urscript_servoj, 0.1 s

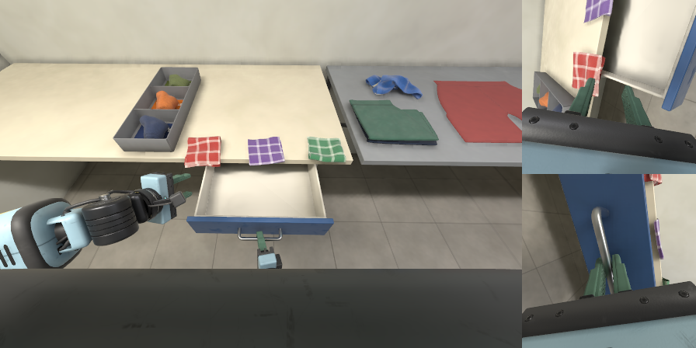R joints 41 18 -94 93 -59 -73 15, 370 4 710, 94 20 -27, 27 -1 96, 12. L joints 66 66 -75 136 11 -55 -11, 454 212 898, 74 -27 -62, -64 1 -77, 42. Torso joints 448. Base. Head 0 54. Camera 164 1 1352, 59 0 -81, 0 -100 0
servoj([0.7112, 0.3106, -1.6326, 1.6152, -1.0377, -1.2799, 0.2702]) # right
rq_move(228) # right
servoj([1.1466, 1.1487, -1.3037, 2.3774, 0.1956, -0.9647, -0.1890]) # left
rq_move(157) # left
set_torso([0.448])
set_base([0.000, 0.000, 0.0000])
set_head([0.0005, 0.9404])

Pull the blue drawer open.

servoj([0.6932, 0.3169, -1.6398, 1.6330, -1.0548, -1.3000, 0.2739]) # right
rq_move(255) # right
servoj([1.1460, 1.1484, -1.3037, 2.3811, 0.1935, -0.9688, -0.1880]) # left
set_base([0.000, 0.000, 0.0001])
